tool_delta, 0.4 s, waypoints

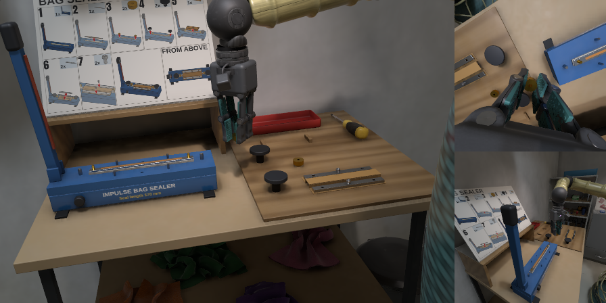R -1 316 836, 0 100 1, -84 0 54, 20. Base. Camera 435, -3 40 92, 100 7 0

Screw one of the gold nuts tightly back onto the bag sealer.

R527542470499500410480 B500500501
